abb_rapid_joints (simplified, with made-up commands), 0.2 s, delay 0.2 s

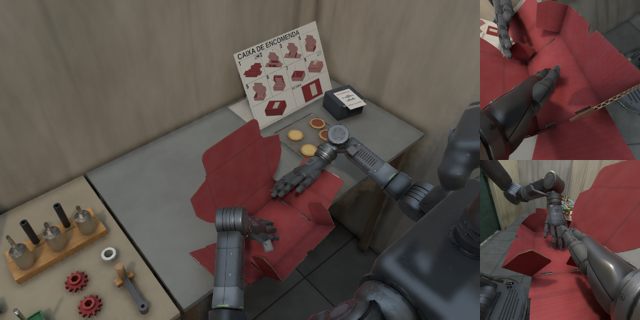R joints 29 20 -11 76 86 -97 -45, 421 -135 894, -40 43 -81, 35 89 29, 30, tips 56 104 74, 27 143 97, 4 153 102, -17 145 97, -39 123 85. L joints 31 23 -38 99 53 -85 -35, 411 87 845, -2 17 -98, -21 96 17, 31, tips 55 -104 74, 26 -142 98, 4 -156 98, -17 -145 97, -40 -123 85. Torso joints 351. Base. Camera -52 499 1838, 55 -44 -71, -62 -78 0
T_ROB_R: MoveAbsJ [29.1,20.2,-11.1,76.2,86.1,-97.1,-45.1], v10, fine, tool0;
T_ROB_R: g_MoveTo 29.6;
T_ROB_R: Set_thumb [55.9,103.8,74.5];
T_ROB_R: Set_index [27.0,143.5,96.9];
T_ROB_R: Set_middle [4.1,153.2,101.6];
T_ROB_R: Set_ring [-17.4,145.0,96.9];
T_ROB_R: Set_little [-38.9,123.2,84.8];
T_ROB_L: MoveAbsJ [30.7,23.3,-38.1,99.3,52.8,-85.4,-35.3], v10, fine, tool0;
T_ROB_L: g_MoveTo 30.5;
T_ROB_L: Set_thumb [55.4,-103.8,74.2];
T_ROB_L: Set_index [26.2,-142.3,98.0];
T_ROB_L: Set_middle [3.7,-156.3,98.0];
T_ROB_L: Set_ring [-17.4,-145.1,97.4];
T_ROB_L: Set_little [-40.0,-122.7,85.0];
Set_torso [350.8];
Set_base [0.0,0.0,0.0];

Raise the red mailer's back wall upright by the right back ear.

T_ROB_R: MoveAbsJ [25.0,21.1,-11.0,79.4,85.9,-96.4,-50.4], v100, fine, tool0;
T_ROB_R: g_MoveTo 29.5;
T_ROB_R: Set_index [27.0,143.5,97.5];
T_ROB_R: Set_middle [3.9,153.8,101.1];
T_ROB_R: Set_ring [-17.7,145.3,96.2];
T_ROB_R: Set_little [-40.3,119.7,88.3];
T_ROB_L: MoveAbsJ [31.9,22.6,-40.3,97.2,50.0,-88.2,-33.5], v50, fine, tool0;
T_ROB_L: g_MoveTo 15.6;
T_ROB_L: Set_thumb [55.5,-103.7,74.2];
T_ROB_L: Set_index [27.5,-140.6,100.3];
T_ROB_L: Set_middle [-1.1,-125.3,122.9];
T_ROB_L: Set_ring [-17.5,-145.0,97.6];
T_ROB_L: Set_little [-40.2,-122.7,85.0];
Set_base [0.0,0.1,0.0];
